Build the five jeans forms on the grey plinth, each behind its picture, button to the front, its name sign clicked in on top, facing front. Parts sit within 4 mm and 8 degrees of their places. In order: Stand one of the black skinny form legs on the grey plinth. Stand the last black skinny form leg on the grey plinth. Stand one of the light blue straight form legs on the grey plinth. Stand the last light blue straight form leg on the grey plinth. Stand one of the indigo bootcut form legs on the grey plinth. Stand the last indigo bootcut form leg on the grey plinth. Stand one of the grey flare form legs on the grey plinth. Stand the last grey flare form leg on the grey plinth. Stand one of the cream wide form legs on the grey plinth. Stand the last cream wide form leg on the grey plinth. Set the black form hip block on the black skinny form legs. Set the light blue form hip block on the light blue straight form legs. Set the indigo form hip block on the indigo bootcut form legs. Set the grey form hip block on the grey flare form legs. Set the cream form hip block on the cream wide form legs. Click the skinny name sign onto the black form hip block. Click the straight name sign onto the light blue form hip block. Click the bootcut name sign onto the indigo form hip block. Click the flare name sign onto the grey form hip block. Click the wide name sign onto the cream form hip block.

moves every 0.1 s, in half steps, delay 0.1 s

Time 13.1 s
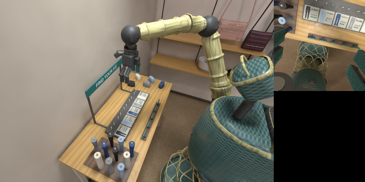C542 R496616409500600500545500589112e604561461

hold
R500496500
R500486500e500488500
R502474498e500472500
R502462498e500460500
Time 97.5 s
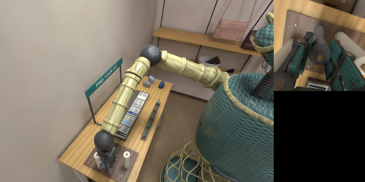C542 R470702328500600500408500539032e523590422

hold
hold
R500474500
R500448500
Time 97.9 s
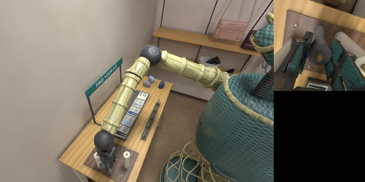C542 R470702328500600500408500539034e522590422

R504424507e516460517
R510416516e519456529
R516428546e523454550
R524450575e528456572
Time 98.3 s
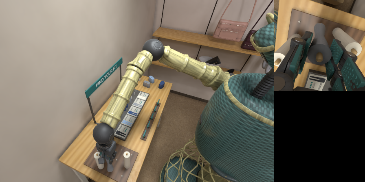C542 R471686331500600500408500539035e527579429

R531470594e531464587
R534480601e534472591
R535488603e536476592
R534490601e540478590
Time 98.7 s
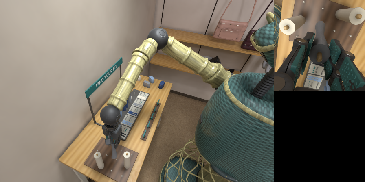C542 R478679351500600499408500539029e535572448

R535488603e544480589
R535490605e546484588
R535488603e550486587
R535490603e554490587
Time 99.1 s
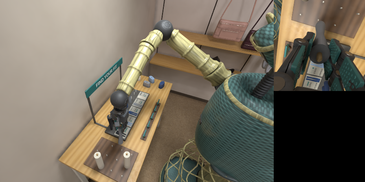C542 R486677373500600499408500539029e546567468

R535490603e557492584
R535488603e561492583
R535488603e565496582
R535490603e566502580
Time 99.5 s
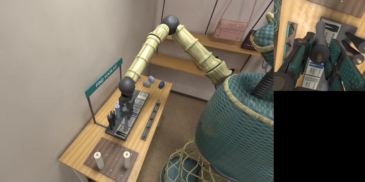C542 R494675395500600499408500539029e560566486

R534488601e570502577
R534488601e573504574
R534488601502500500500e577506571
R533488603e580510568
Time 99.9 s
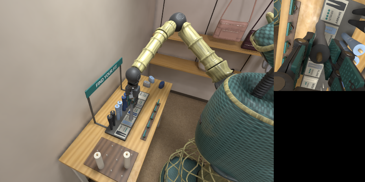C542 R501672417500600499408500539029e577567503

R533488603e582514566
R535488603e585516563
R534490601e585520559
R532490601e586524555
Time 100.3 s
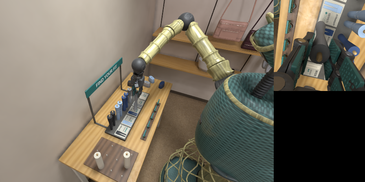C542 R508670437500600499408500539029e591570514

R531490604e585526551
R525494605e580530546
R510508604e563534537
R491524600e539536528
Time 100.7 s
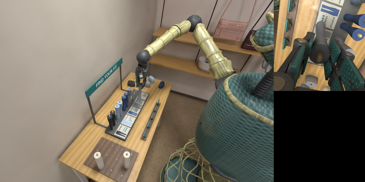C542 R515668459500600499408500539029e610576525

R466540587e505532515
R446554571e477528505
R434562555e452524494
R429562542e443522490
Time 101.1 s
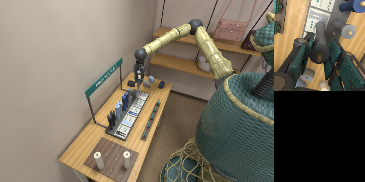C542 R510676478500600499408501539029e613583529

R440552527e448518489
R456538516e461514490
R475518507
hold
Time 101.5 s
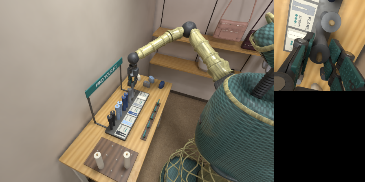C542 R498688485501600500408501539029e602587527

hold
hold
hold
hold
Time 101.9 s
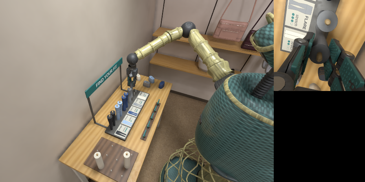C542 R497688486500600500408500539029e601587527

R499500496
hold
hold
hold
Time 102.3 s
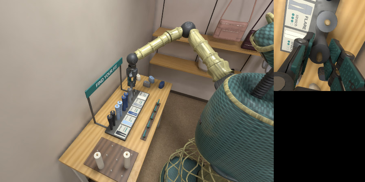C542 R497688485500600500408500539029e601587527

R499500496
R496504493
R496506491
R496508493
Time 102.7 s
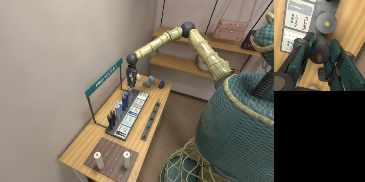C542 R497689485500600500408500539029e600587526

R499510496
R500512500
R500514500
R500500500
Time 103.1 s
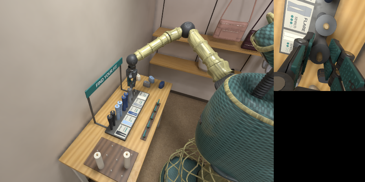C542 R496690484500600500408500539029e599587526

hold
hold
hold
hold
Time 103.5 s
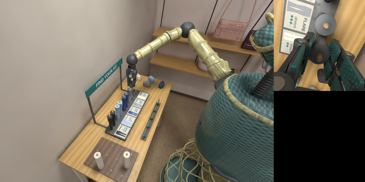C542 R496690484500600500408500539029e600587526

R500500498
R500498498
R500494498
R500490498
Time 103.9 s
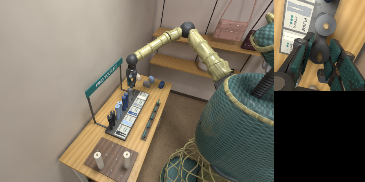C542 R496690484500600500408500539029e600587526

hold
hold
hold
hold
R502498500505500497500
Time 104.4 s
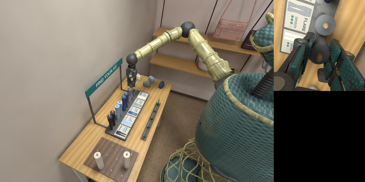C542 R496689484500600500408500539029e600587526

R502500500509500496500
R500504498
R502510500
R502512502
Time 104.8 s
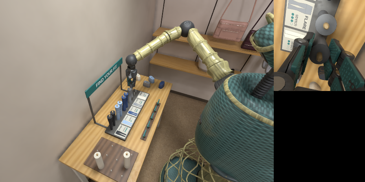C542 R496690484502600504408500539029e598585525

R500512500
R500510498
R500498498
R500492498
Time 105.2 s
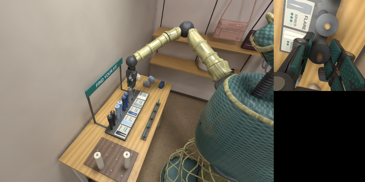C542 R496692484502600504408500539031e597586525

hold
hold
hold
hold
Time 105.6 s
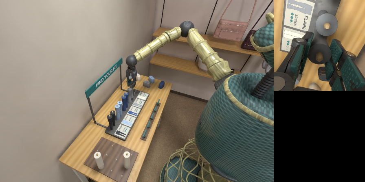C542 R496691484502600504408500539033e597585525

R502488498
R502478498
R500482498
hold
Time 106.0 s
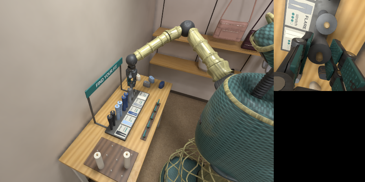C542 R497688484502600504408500539034e598584524

R500500500
hold
hold
hold
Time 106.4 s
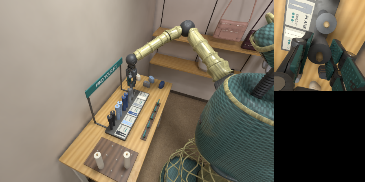C542 R497688484502600504408500539034e598584524

hold
R502498498
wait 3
R500500500
R498504498
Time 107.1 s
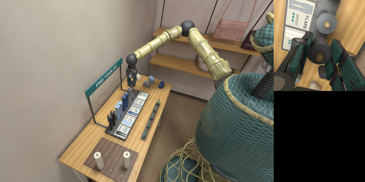C542 R497688484502600504408500539034e598584524

R498508498
R500510498
R500510498
R500510498
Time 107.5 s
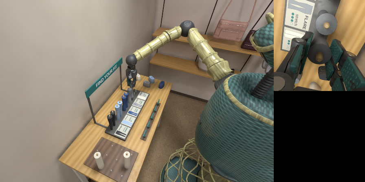C542 R496690484502600504408500539034e597585524

R500510500
R500510498
R500510498
R502510498
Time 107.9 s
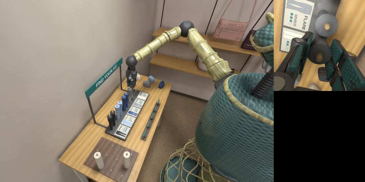C542 R496692484502600504408500539034e596585524

R502512500e499512504
R502512500
R500512498
R500510498
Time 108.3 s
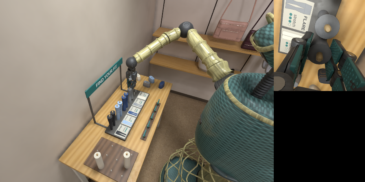C542 R497695484501600504408500539034e596587525

R500508498
R502508498
R502510498
R502512498
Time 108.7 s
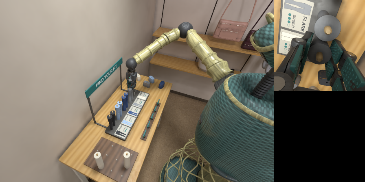C542 R497697484501600504408500539034e595588524

R500512498
R502510498
R500500498
hold
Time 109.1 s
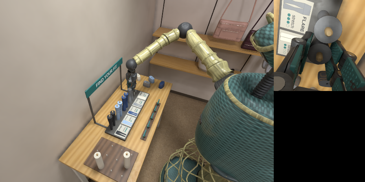C542 R497699484501600504408499539034e595588524

hold
hold
hold
hold
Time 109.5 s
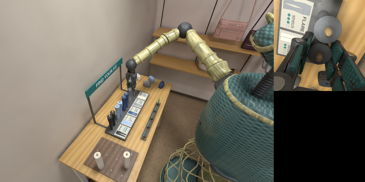C542 R496699484502600504408500539034e594588524

R502500500500500500522
hold
hold
hold
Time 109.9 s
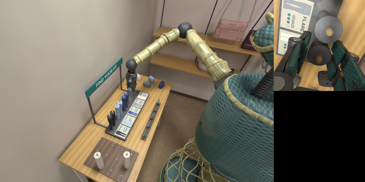C542 R497699484502600505408500539057e595588524

hold
R500482498
R500456498
R500428492498500500500e520474500
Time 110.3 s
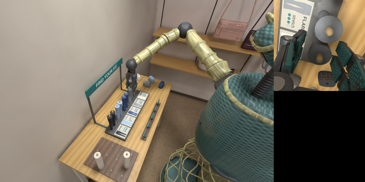C542 R496696484502600504408500539056e596586524

R502408479e522470497
R500412455498500500500
R500430426496500501500
R500454404496500501500e476468473
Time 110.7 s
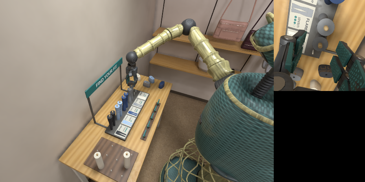C542 R497679478501600503408500539056e598578522

R497474392496500501500e463478471
R500492387e454478465
R501500389e448478460
R501502389498500500500e445478455
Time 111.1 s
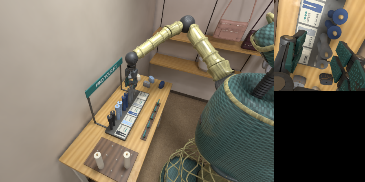C542 R496674455500600501408500539056e589573514

R500502387e445480453
R500502387e441480447
R499502390e441482443
R498502388e440484439
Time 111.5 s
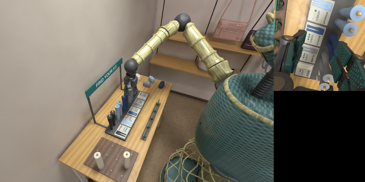C542 R496674431500600501408500539056e576568503

R500504387e441486437
R500502387e442486433
R501502389e444486430
R501502389e445488428
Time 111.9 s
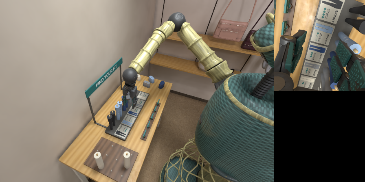C542 R495675407500600501408500539056e563564488

R501502389e447490426
R501502389e450492421
R501502389e452494418
R501506389e454500418
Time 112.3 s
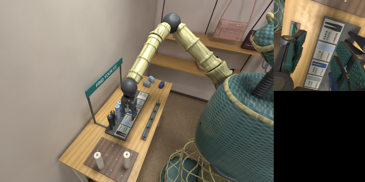C542 R495675383500600501408500539056e551562470

R501508389e455502416
R501516389e456506411
R499522394e456512411
R500534398e459518413
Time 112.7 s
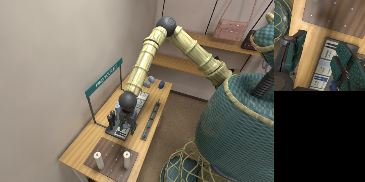C542 R495678359500600501408500539056e541564451

R501544402e459526413
R501544418
R500538443
R501526469
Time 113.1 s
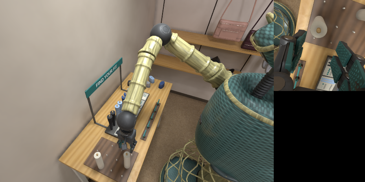C542 R494686341500600501408500539056e534568437

R499510488
hold
hold
hold
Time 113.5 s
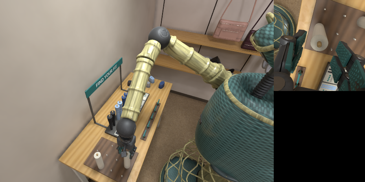C542 R494689337500600500408500539056e532570432

hold
R500498502
R500500502
R500500502
hold
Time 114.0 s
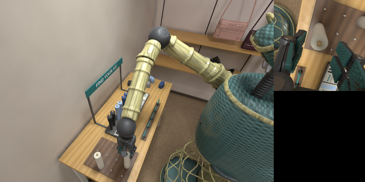C542 R494689337500600500408500539056e533569433

hold
R500502500
R500516500
R500532500e489520496
R500546498e484528493
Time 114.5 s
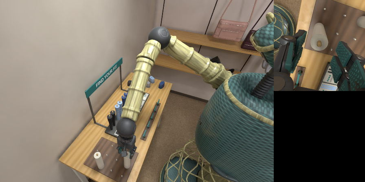C542 R494690337500600500408500539056e532570432

R500550500
R500544500
R502530500
R502516500
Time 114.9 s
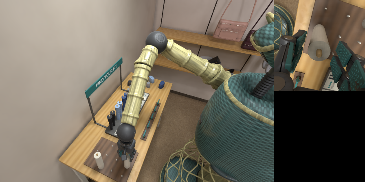C542 R494700337500600500408500539056e529575430

hold
R500500500
R500500500500500500460
R500500500500500500460
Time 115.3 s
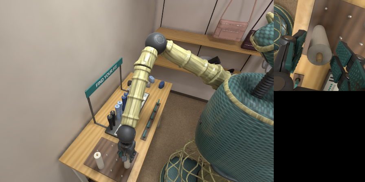C542 R494702337500600500408500539056e529576430

R500500500500500500465
hold
hold
hold
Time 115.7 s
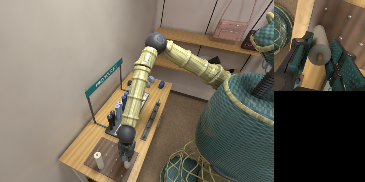C542 R494702337500600500408500539033e529576430

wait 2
R500474500
R500444500e516474515
R503416505e525462529
R508404517e533452540
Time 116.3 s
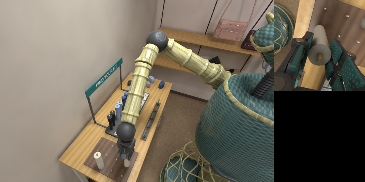C542 R494692337500600500408500539033e532571433

R516412544e539450557
R524432571e543456575
R530460592e544468589
R534482601e545478593
